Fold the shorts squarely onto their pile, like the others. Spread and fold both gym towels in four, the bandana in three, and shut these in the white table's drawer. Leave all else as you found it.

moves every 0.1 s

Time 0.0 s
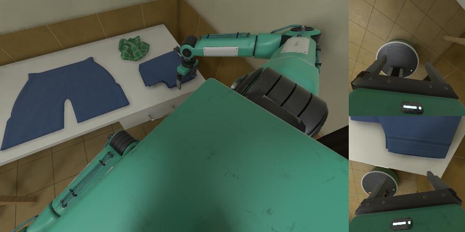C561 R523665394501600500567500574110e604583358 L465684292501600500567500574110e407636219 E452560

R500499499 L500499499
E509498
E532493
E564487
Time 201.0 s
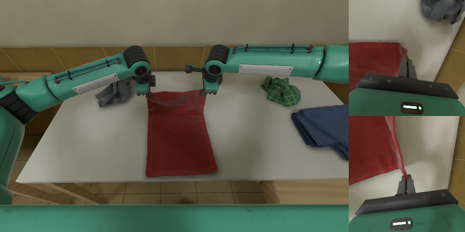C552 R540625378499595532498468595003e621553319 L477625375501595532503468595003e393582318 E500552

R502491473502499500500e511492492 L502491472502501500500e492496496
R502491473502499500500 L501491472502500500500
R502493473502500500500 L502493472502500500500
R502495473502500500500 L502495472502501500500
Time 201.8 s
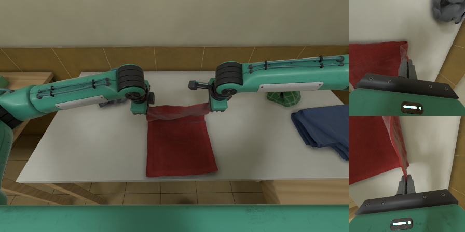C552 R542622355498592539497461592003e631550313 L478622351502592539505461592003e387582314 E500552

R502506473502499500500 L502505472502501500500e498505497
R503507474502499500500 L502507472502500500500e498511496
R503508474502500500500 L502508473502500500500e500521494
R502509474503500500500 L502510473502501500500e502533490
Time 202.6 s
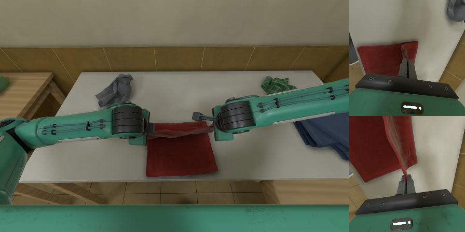C552 R544631334498589545496455589003e635556310 L480630328504590544507456589003e388603306 E500552

R502513478502499500500 L502514477503500500500e504527486
R502515478502499500500 L502516477502501500500e503525485
R502518479502500500500 L501518477502501500500e501524483
R501519480502500500500 L501519478502501500500e500522482
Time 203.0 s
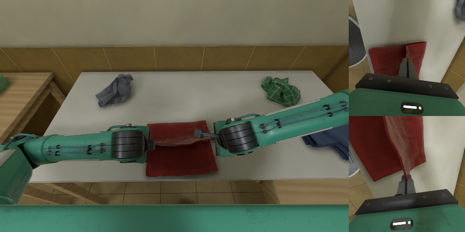C552 R545638325497588547496453588003e635563310 L481638318504588547508453588003e389614299 E500552

R501519480502500500500 L501519479502501500500e500520482
R501519480502500500500 L501520480502500500500e499518482
R501520481502500500500 L501521480502500500500e498517481
R501521483502499500500 L501521481502501500500e498516480
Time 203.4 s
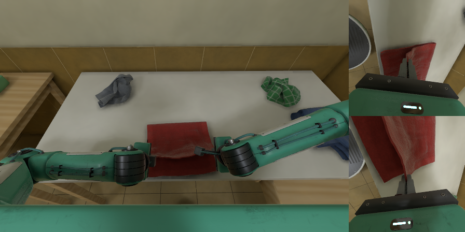C552 R546647316497587550496450587003e634572310 L481647310505587549509450586003e390623291 E500552

R501521483 L501521482502501500500e497518476
R501521483502500500500 L501521483e498521471
R501522483502500500500 L501522483502501500500e498523465
R501520485 L500521484e498521463
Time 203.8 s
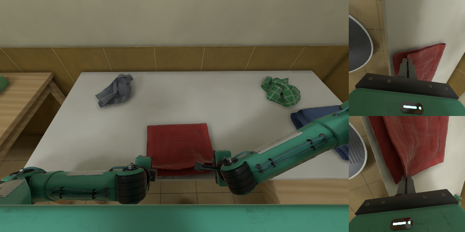C552 R546657309497586552495448585003e632581310 L482657303505586551510448585003e389632278 E500552

R501512491501500500500 L500513490e498513476
L500504497501500500500
R500500499
hold
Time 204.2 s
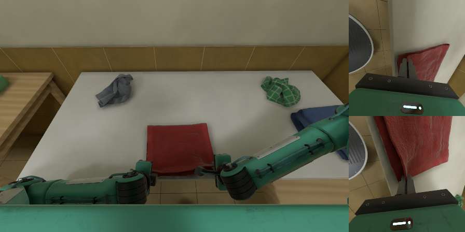C552 R547659308497585552495448585003e631584309 L482659301505585552510448585003e389635272 E500552

hold
hold
R500499499498500500540 L500499499498500500540
R500498499496500500540 L500498499496500500540e503504496
R500497500496500500540 L500497499496500500540e505507493
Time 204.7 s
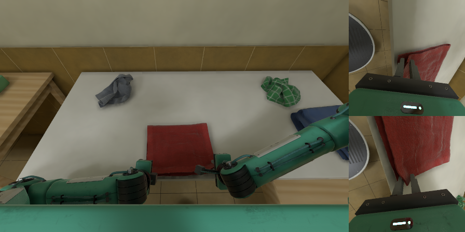C552 R547659308497587549495451587030e632583309 L482659301506587549509450586026e389636272 E500552

R500497499496500500525 L500498498495500501530e505507494
R500498499495500499500 L499498499495500501500e506506496
R500498499493500499500e500488503 L500497499494500501500e507506496
R500494499490500499500 L500494499490500501500e512508498
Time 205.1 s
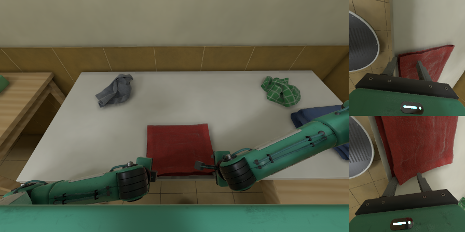C552 R547658308498591542495458591055e632579310 L482658301505591542510458590056e392639269 E500552

R500489499487500499500 L500490499487500501500e515507505
R500485499485500499500 L500486498485501502500e515502516
R500482500484500499500 L500483499485502502500e508488533
R499484500486501500500 L500483501486503502500e500477542
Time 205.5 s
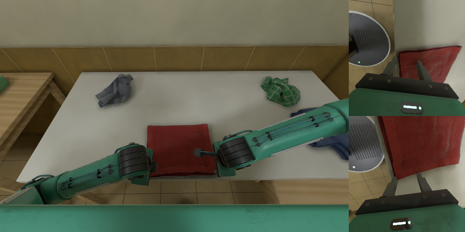C552 R547652308499598521494479598055e634569311 L482652301503598521512478597056e397639277 E500551

R498487500488503500500 L499485502488504502500e497474540
R498490500492508500500 L500487503492507502500e496476532
R496492500496513501500 L501488506496510501500e498480524
R494493500498515501500 L503489508498511501500e497480522
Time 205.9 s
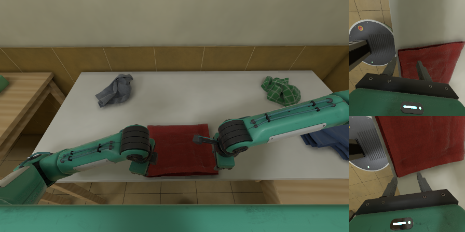C552 R546647308500600509506491599055e634565311 L482646303501600509523491597056e396628291 E500551

R493493499498515500500 L503490509498511501500e496476523
R491494499498516500500 L503489512498512500500e496473524
R490495499498516501500 L504490513498512500500e496472523
R489495498498515501500 L504491513498511501500e498472522
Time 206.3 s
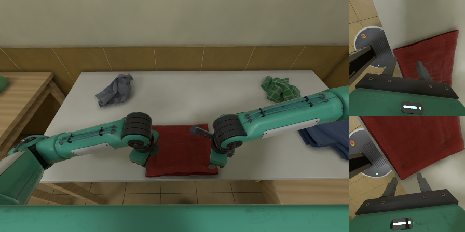C552 R542645308501600505530495595055e631566313 L484642308502600505540494591056e395617301 E500552

R488495498499515501500 L505491514499511501500e499472521
R488496497499515501500 L505492515499512501500e499472520
R488497497498515501500 L505493515498512501500e500472518
R487497498498515500500 L506494515498511500500e502474516
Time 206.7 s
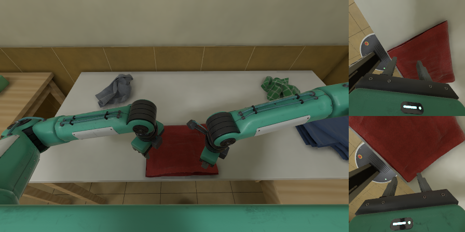C552 R537644308500600503551497586055e626568316 L486639315500600503556497583056e395605310 E500552

R487498498498515500500 L507495515498511500500e504481513
R488498498498515501500 L507497515498512501500
R489499498499515501500 L508498515499513501500
R488499498500516501500 L509499516500514500500
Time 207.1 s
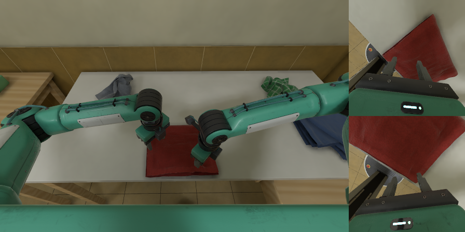C552 R531643307500600500570500572055e622570319 L489638322500600500570500571056e398599315 E500552

R488500499500516500500 L509500517500515500500
R488500499500515500500 L511500517500515500500
R488500499500515500500 L513500517500515500500
R488500499500515500500e487504506 L514501518500515500500
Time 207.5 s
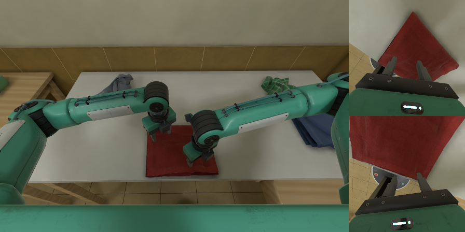C552 R526643307500600500585500553055e616573322 L494638330500600500585500553056e403596318 E500552

R487501498500515500500e487505506 L515501519501515500500
R486501498500515500500e487506506 L516502520501515500500
R487501498500515500500e487507505 L517503520500516500500
R486502499500515500500e487508505 L518504521500516500500
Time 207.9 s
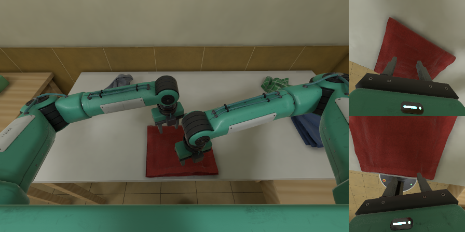C552 R520644307500600500595500532055e610576325 L501640339500600500595500532056e410594322 E500552

R486502499501516501500e487508504 L518504522500515500500
R486502498501516501500 L519505522500515499500
R487503498500514500500 L518506520501514499500
R492502498500508500500 L511504512501509500500
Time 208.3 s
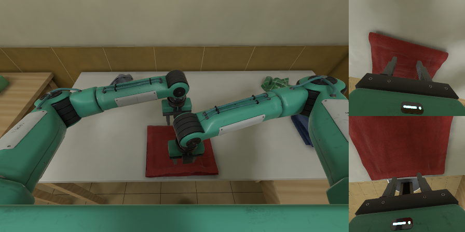C552 R514645306500600500600500509055e604580326 L509643349500600500600500509056e419593326 E500552

R497500499500503500500
L500498499
hold
L500499499
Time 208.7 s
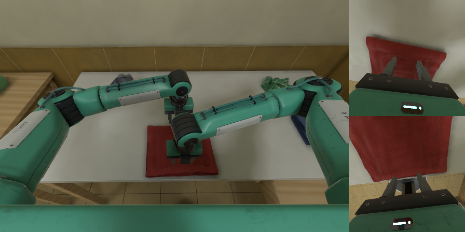C552 R514646306500600500600500506055e603580327 L510643350500600500600500506056e420592326 E500552

hold
hold
L501499499
hold
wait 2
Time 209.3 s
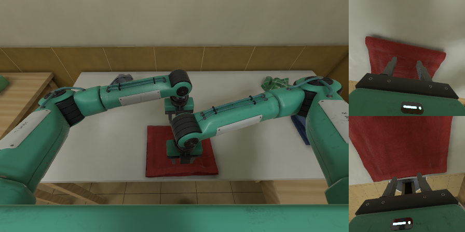C552 R514646306500600500600500506055e603580327 L511643350500600500600500507056e421593326 E500552

R500504499 L499506500
R500508498 L499512502
R500511498 L500514502
R500511499 L501513501
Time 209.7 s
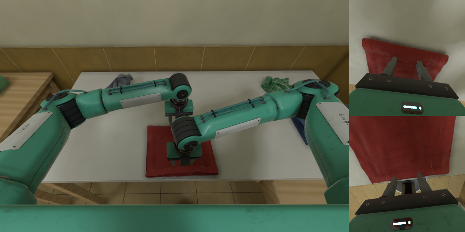C552 R514650306500600500600500506055e603582326 L511648351500600500600500507056e421595325 E500552

R500511499 L500514501
R500511499 L499514501
R500512498 L500514500
R500513498 L500514500
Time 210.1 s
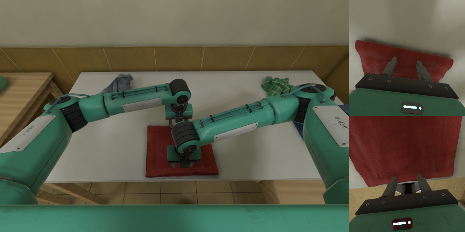C552 R514655306500600500600500506055e603585325 L511655352500600500600500507056e422598324 E500552

R500513499 L500514500e502504499
R500513499 L500514500e502503499
R500513499 L500513499
R500513499 L500513499
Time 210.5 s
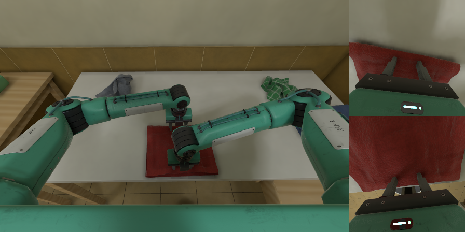C552 R514661306500600500600500506055e603589324 L511661352500600500600500507056e422600324 E500552

R499508499 L500507499
hold
hold
hold
R500501499500500500497 L499501499500500500497
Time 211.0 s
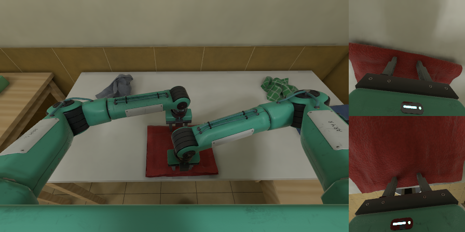C552 R514662306500600500600500506055e603590324 L511662352500600500600500507056e422601324 E500552

hold
R500501500500500500497 L500501499500500500497
hold
R500501499500500500497 L500501499500500500497
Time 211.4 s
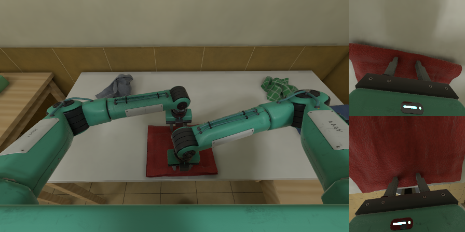C552 R514662306500600500600500506050e603590324 L511662352500600500600500506050e422601324 E500552

hold
R500501499500500500497 L499501499500500500497
hold
R500501499500500500497 L499501499500500500497
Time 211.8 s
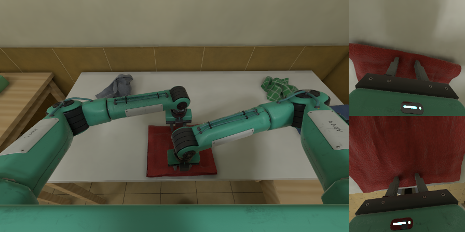C552 R514662306500600500600500506045e603590324 L511662352500600500600500506045e422601323 E500552

hold
R500501499500500500497 L500501499500500500497
hold
R500501499500500500497 L500501499500500500497
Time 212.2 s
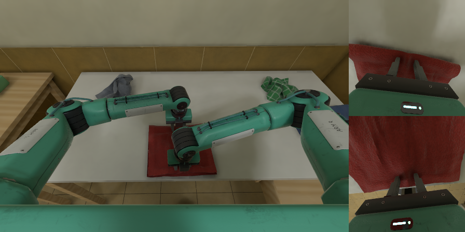C552 R514662306500600500600500507040e603590324 L511662352500600500600500506039e422601323 E500552

hold
R500501499500500500497 L499501499500500500497
hold
R500501499500500500497 L499501499500499500497
